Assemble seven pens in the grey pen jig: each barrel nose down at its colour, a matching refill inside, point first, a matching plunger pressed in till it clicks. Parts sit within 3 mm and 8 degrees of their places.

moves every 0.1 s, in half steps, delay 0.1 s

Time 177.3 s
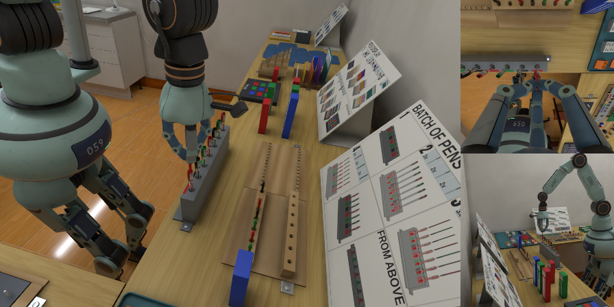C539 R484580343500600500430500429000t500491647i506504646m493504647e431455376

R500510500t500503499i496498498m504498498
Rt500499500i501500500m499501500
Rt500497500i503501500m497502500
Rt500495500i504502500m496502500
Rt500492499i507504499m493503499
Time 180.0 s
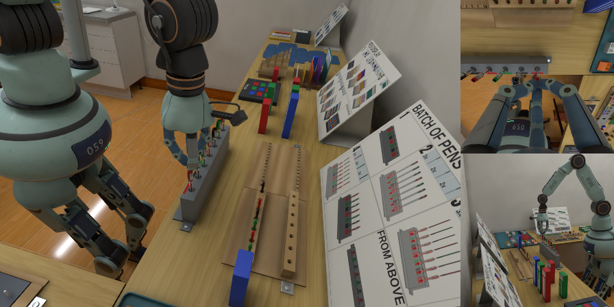C539 R484583343500600500430500429001t500493646i508505647m492504646e433457375

R500496500t500508496m511494494
R500490500t500506497i491495495m508496495
Rt500502499i497498499m503499499
Rt500499500i501501500m499501500
Rt500497500i503502500m497502500
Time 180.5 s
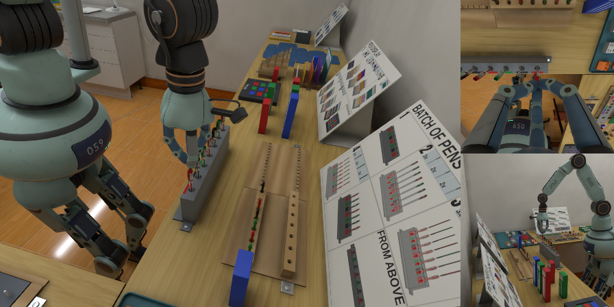C539 R484582343500600500430500429001t500493646i508505647m492504646e432456375

Rt500495500i504502500m496502500
Rt500491500i506504500m493504500
Rt500493500i504502500m495503500
Rm497502500
hold
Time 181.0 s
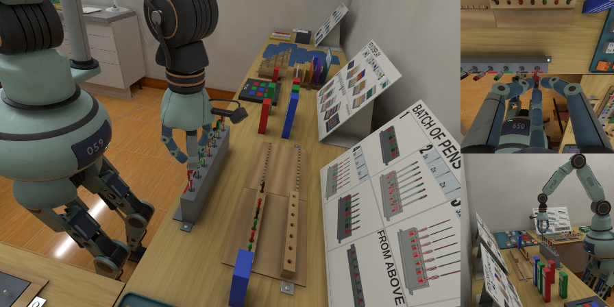C539 R484582343500600500430500429016t500485647i514508647m486508646e432456375

hold
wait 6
R500508500
R500516500
R500520502
R499518502
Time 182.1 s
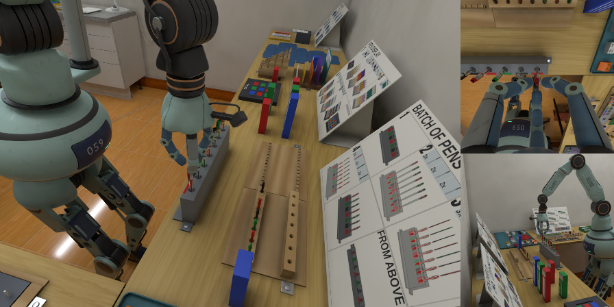C539 R484584343500600500430500429017t500483646i515508647m486508646e433457374

R498512500
hold
R500500500
Rt500505500i495497500m504498500
hold
Rm504498500
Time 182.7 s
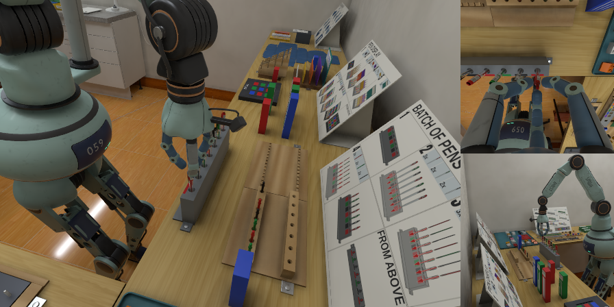C539 R484586343500600500430500429016t500484646i514508647m486508646e435458374

Rt500505500i495497499m504498500
Rt500505500i495497499m504498500
Ri495497500m504498500
Rt500500499i499500500m505497500
Rt500503498i496498497m504497497
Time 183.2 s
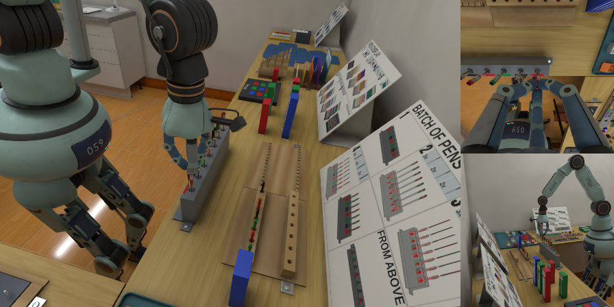C539 R484586343500600500430500429003t500491647i508505647m491505647e435458374

Rt500506496i492495494m508495494
Rt500508496i490494493m509495493
Rt500506497i492496496m507497496
R500504500
R500508500
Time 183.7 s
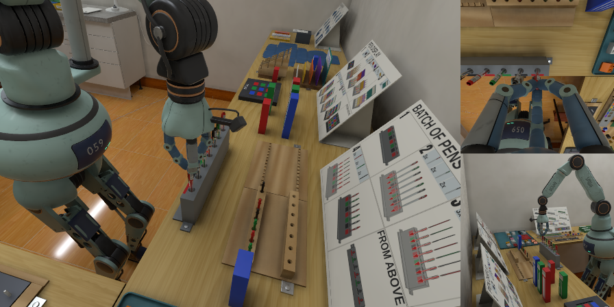C539 R484586343500600500430500429001t500491646i507504646m492504646e435458374

R500510500
R500508500
R500508500t500506497i492495495m507496496
R500506500t500507497i491495495m509495495
R500500500t500508496i490494494m510494494
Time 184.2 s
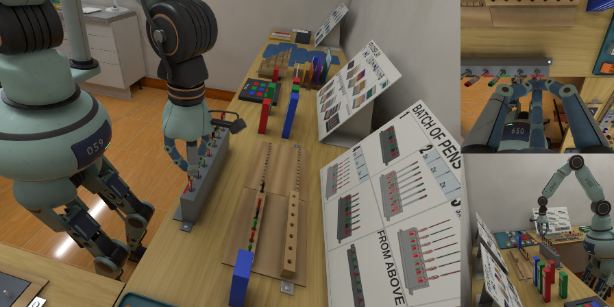C539 R484587343500600500430500429001t500491646i507504646m492504646e435458373

R498492500
R498486500
R500484500
R500488500
hold
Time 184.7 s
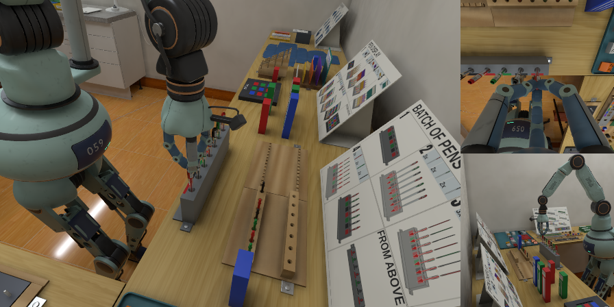C539 R484585343500600500430500429001t500492646i507503646m492504646e434457374

hold
hold
Rt500507497i491495495m508496495
Rt500505497i493496496m506497496
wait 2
R500510500t500506498
R500518500t500504498i495497497m505497497
R500514502t500501499i498499499m502499499
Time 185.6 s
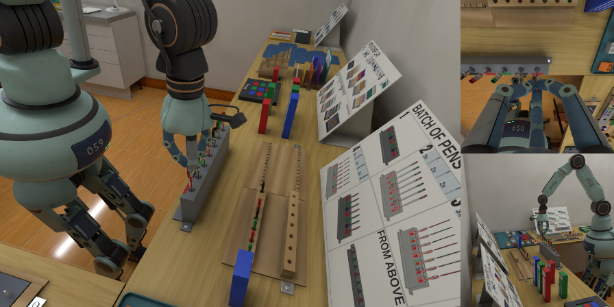C539 R484585343500600500430500429001t500491646i507504646m492504646e434457374

Rt500499500i501501500m499501500
Rt500497500i503502500m497502500
Rt500495500i504502500m495503500
Rt500493500i506504500m495503500
Rt500495500
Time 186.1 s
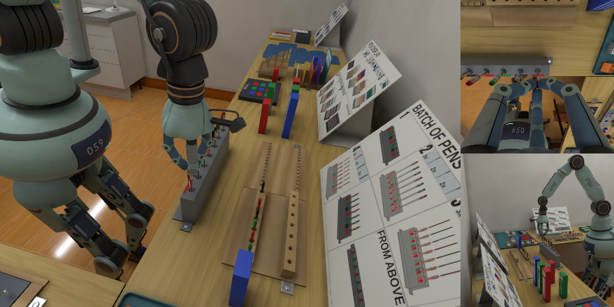C539 R484586344500600500430500429007t500489646i510505646m490506646e435458374

Ri503502500
R500496498
R500474500497502497500
R502450501496504493500m500500501
R518440508496504491500
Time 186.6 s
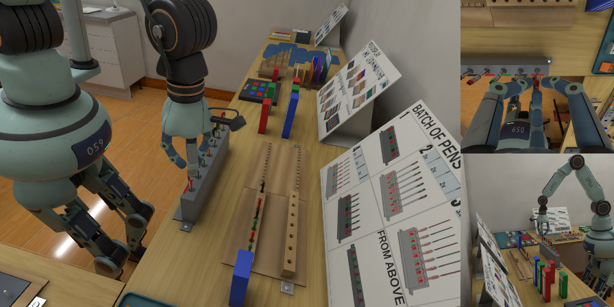C539 R484584343501600500429500429017t500484646i514508646m486508646e433457375

R542446515496502493500
R571474523497496497500
R591504530500494498500t500500501
R598526533502494501500
R596538531
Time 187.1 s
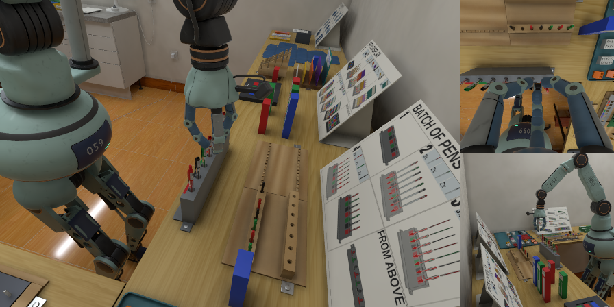C539 R498575348506600497430502429017t500484646i514508646m486508647e434456379

R589552531503498503500
R581560528503500503500
R571572524503502505500
R557576517503502505500
R535570510
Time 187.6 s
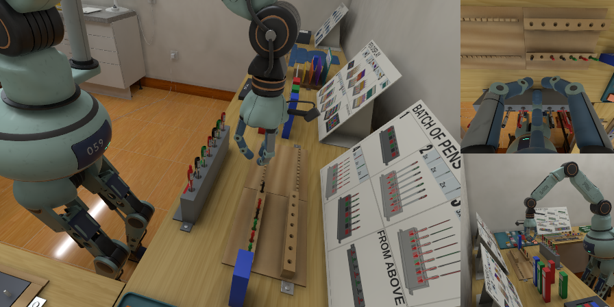C539 R521589356501600499430500428017t500484647i514508646m486508647e455473377

R518558506
R505532503
R500510500
hold
hold
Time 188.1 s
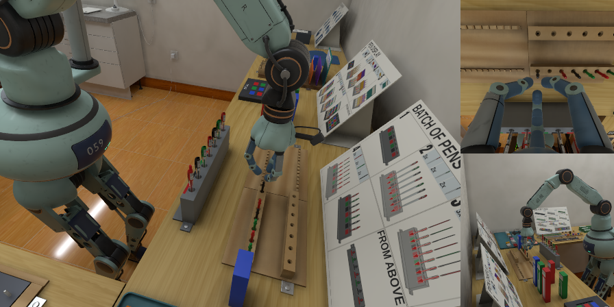C539 R526601358500600500430500428017t500484647i514508646m486508647e462482376

hold
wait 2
R502514500
R502528500
R502532500
R500528500
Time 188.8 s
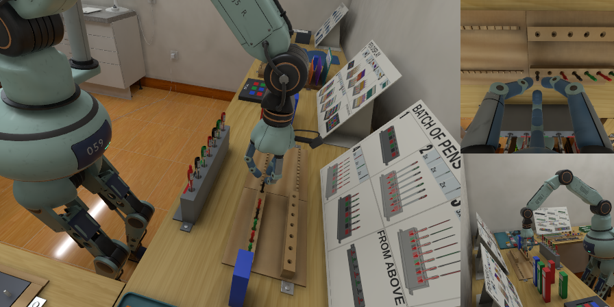C539 R527604358500600500430500428017t500484647i514508646m486508647e463484376

R500526500
R500524500
R500514500
hold
hold
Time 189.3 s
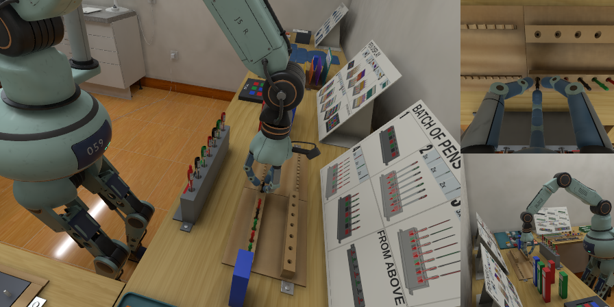C539 R527611358500600500430500428017t500484647i514508646m486508647e466488375

Rt500506500i496498501m505497500
hold
Rt500506500i496498500m505497500
Rt500506499i494497499m505497499
Rt500506499i494497499m505497499
